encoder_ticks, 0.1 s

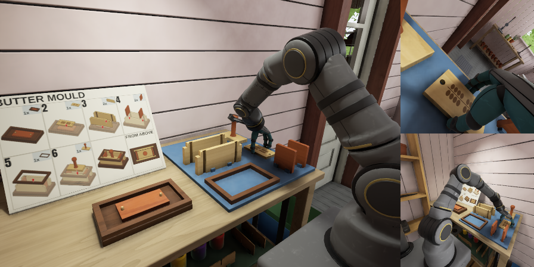R joints -14 34 -29 98 -28 49 98, 493 -173 25, 0 0 -100, -1 -100 0, 56, tips 13 5 104, 18 74 105, 4 74 105. Torso joints 587. Base. Camera -24 450 382, 78 -52 -35, -56 -83 0
1890,2430,1719,3158,1729,2609,3166,56,13,5,104,18,74,105,4,74,105,587,0,0,2048

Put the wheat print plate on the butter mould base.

1889,2423,1719,3157,1729,2616,3162,41,13,12,104,18,71,106,4,70,105,587,0,0,2048
